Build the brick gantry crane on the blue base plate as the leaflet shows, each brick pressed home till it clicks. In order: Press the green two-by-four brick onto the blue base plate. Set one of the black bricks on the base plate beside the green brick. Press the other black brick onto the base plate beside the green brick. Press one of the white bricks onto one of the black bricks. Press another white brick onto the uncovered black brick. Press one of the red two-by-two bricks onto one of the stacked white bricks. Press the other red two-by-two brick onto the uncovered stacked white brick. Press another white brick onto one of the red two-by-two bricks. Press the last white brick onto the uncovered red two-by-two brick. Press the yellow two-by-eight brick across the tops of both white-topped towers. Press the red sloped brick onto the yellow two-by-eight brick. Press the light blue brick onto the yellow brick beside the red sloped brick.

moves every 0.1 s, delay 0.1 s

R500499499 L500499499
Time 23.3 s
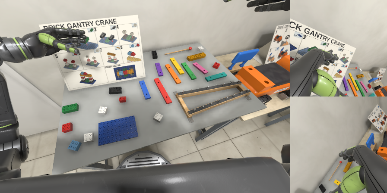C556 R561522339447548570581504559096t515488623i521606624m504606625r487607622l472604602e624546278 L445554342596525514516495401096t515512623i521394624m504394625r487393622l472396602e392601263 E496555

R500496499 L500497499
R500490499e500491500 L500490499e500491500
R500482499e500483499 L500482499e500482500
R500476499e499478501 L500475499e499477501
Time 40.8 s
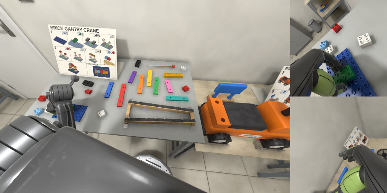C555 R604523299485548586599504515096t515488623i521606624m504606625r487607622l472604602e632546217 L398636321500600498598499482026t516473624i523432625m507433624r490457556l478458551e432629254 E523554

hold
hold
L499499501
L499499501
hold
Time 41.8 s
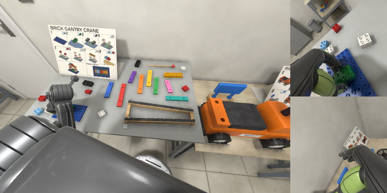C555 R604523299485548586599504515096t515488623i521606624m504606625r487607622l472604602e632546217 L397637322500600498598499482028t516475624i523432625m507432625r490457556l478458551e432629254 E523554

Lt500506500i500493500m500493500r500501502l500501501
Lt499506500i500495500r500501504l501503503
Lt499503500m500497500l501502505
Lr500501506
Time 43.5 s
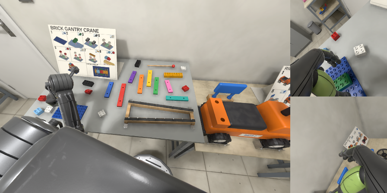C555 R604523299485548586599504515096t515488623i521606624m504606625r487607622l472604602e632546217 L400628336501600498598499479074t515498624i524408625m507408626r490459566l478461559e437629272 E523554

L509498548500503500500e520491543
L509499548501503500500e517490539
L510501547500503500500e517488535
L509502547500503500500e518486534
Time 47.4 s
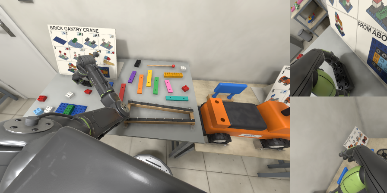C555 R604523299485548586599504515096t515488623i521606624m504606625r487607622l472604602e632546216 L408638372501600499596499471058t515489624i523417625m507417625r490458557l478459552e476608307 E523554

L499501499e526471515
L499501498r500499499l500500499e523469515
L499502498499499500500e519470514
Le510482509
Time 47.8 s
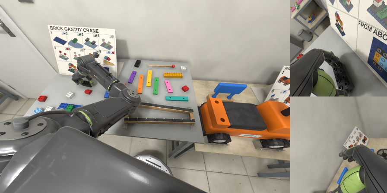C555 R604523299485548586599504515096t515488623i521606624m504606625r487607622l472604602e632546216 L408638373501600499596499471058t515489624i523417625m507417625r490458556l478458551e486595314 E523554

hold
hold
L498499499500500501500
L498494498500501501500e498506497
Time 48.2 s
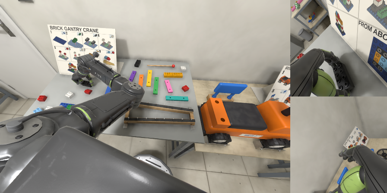C555 R604522299485548586599505515096t515488623i521606624m504606625r487607622l472604602e632546216 L408638373501600498596499471058t515489624i524417625m507417625r490457556l478458551e487593314 E523554

L496484493500505501500e496511494
L492475487500510500500e492515492
L487475474500520499500e483527487
L482481463500530499500e470539480
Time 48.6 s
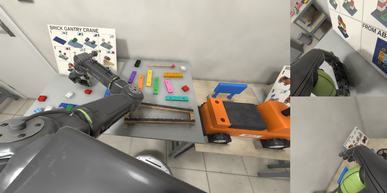C555 R604523299485548586599504515096t515488623i521606624m504606625r487607622l472604602e632546216 L406631368500600498592499460058t515489624i524417625m507417625r490457556l478458551e483601310 E523554

L480487459501536499500e458543476
L479490458501538499500e453535480
L479494457500538500500
L480497457500537500500
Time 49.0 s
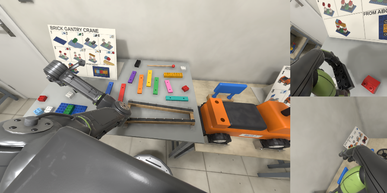C555 R604523299485548586599504515096t515488623i521606624m504606625r487607622l472604602e632546216 L398626350500600498559499419058t515489624i524417625m507417625r490457556l478458551e465616302 E523554

L479499457500537499500
L479502458500536499500
L482506465500530499500e445518460
L486509472500524499500e447520441
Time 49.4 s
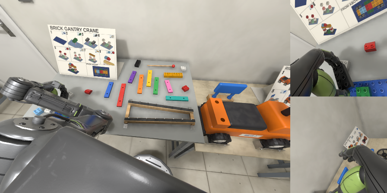C555 R604523299484548586599504515096t515488623i521606624m504606625r487607622l472604602e632546216 L389627333499600499509499400058t515489624i524417625m507417625r490457556l478458551e442623291 E523554

L489511475500520499500e458513444
L493514483500513499500e477507459
L497516493500505499500e491504473
L500511498e498503485
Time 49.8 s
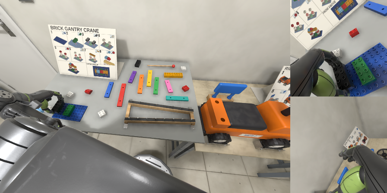C555 R604522299485548586599504515096t515488623i521606624m504606625r487607622l472604602e633546217 L385633324499600499484499401058t515489624i524417625m507417625r490457556l478458551e431627273 E523554

hold
hold
hold
hold
hold
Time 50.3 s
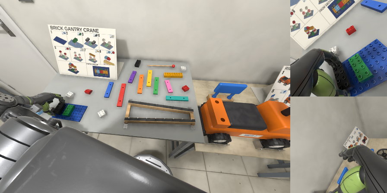C555 R604522299485548586599504515096t515488623i521606624m504606625r487607622l472604602e633546217 L385635324500600499484499401058t515489624i524417625m507417625r490457556l478458551e431627271 E523554

L500499500500501500500
L500499501
hold
L500499500
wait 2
L501501501500500499500
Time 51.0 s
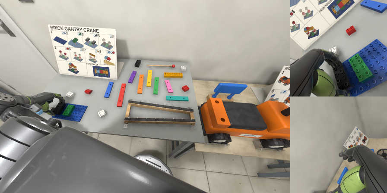C555 R604522299485548586599504515096t515488623i521606624m504606625r487607622l472604602e633546217 L385634324500600499483499401058t515489624i524417625m507417625r490457556l478458551e430627271 E523554

L502502502e498500494
L502503501e496500490
L500502500e496500490
L499502500e496500492
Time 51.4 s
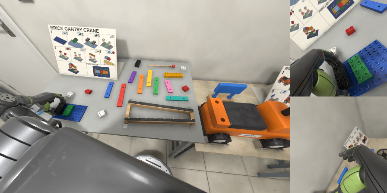C555 R604523299485548586599504515096t515488623i521606624m504606625r487607622l472604602e633546217 L385636324501600499483499401058t515489624i524417625m507417625r490457556l478458551e429627268 E523554

Le495500492
L500500499e495500491
L501500499e496499491
L502500500e497499492
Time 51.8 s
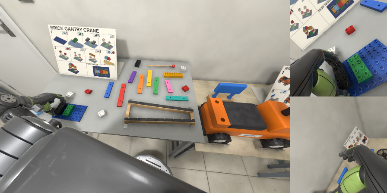C555 R604523299485548586599504515096t515488623i521606624m504606625r487607622l472604602e632546217 L385636324501600498483499401058t515489624i524417625m507417625r490457556l478458551e427627264 E523554

L502500501e496499492
L501500501e495499493
L500501501e495499493
L500504501e496499492
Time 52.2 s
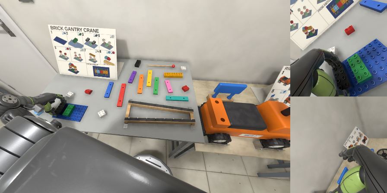C555 R604523299485548586599504515096t515488623i521606624m504606625r487607622l472604602e632546217 L386636325501600499483499401058t515490624i524417625m507417625r490457556l478458551e425627261 E523554

L500507499e497499490
L500512499e499500489
L500517499499500499500e501501489
L500517499e503501492
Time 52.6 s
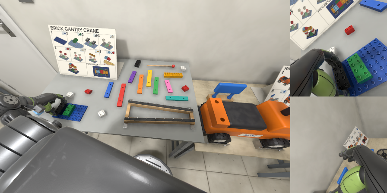C555 R604523299485548586599505515096t515488623i521606624m504606625r487607622l472604602e632546217 L385637325500600500483500401058t515490624i523417625m507417625r490457556l478458551e423626258 E523554

L499513499
L499505500
L500497500e494498496
L500495500e494497494
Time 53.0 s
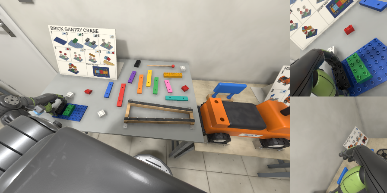C555 R604523299485548586599504515096t515488623i521606624m504606625r487607622l472604602e632546217 L385637324501600498484498401058t515490624i523417625m507417625r490457556l478458551e422625256 E523554

hold
hold
hold
hold
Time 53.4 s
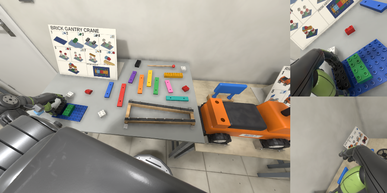C555 R604523299485548586599504515096t515488623i521606624m504606625r487607622l472604602e633546217 L386637324501600498484498401058t515490624i523417625m507417625r490457556l478458551e421625256 E523554

L500499500
L500500500t501483499i500508500m500508499
L500501500t500501500i500501500m500501500
Lt500502500i500498500m500498500
Lt500503500i500496500m500496500
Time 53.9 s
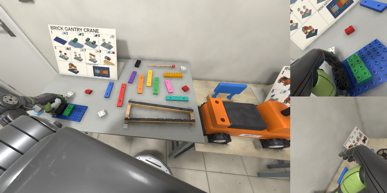C555 R604523299485548586599504515096t515488623i521606624m504606625r487607622l472604602e633546217 L386637324501600498484498401062t515493624i524416625m507416625r490457556l478458551e421625256 E523554

Lt500508500i500491500m500491500r500501502l500501501
Lt500507500i500493500r500503503l501503503
Lt500503500i500497500m500497500r500502506l501502505
Lr500501504e495498494
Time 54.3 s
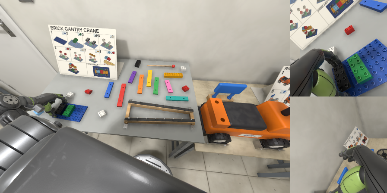C555 R604523299485548586599504515096t515488623i521606624m504606625r487607622l472604602e633546217 L386637324501600498484498401076t515499624i524408625m507408625r490460558l478461553e421625256 E523554

Lt500498500r500500503e486494482
Lr500500502l500500502e480489475
L501499500r500500502e478485473
Lr500500502l500500502e478483474
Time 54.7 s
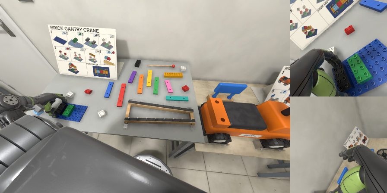C555 R604522299485548586599504515096t515488623i521606624m504606625r487607622l472604602e633546217 L385637324501600498484498401074t514498624i524409625m507409625r490460563l478461557e414621246 E523554

L501500500r500500502e478481476
L501500501r500500502l501500502e478479478
L502500501500501499500r500500502e479478480
Le486485487
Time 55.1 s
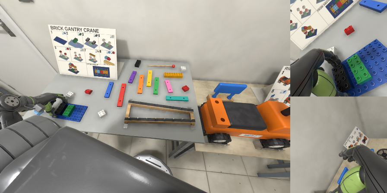C555 R604523299485548586599504515096t515488623i521606624m504606625r487607622l472604602e633546217 L385637325500600498484498401074t515497624i524409625m507409625r490460565l479461559e404612237 E523554

hold
L500499500
hold
hold
L501493500
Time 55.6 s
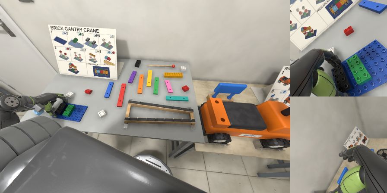C555 R604523299485548586599504515096t515488623i521606624m504606625r487607622l472604602e633546217 L386637324501600498483498401074t515497624i524409625m507409625r490460566l479461559e402610236 E523554

L502486502t500501500i500499500m500499500
L511482509
L521483516
L532486524500501500500
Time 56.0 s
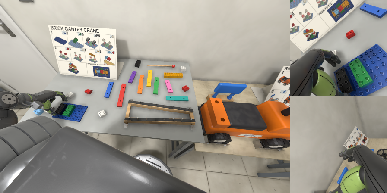C555 R604522299485548586599504515096t515488623i521606624m504606625r487607622l472604602e633546217 L389631327501600498483498401075t514498624i524408625m507408625r490460566l479461559e400609239 E523554

L541490528500502500500
L545493527
L547495525501501500500
L548495524501502500500
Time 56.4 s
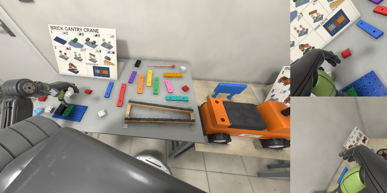C555 R604523299485548586599504515096t515488623i521606624m504606625r487607622l472604602e633546217 L406627338501600498481498402075t514498624i524408625m507408625r490460566l479461559e399610250 E523554

L548495522
L548496521500501500500
L548497521500501500500e508504536
L548497521500502500500
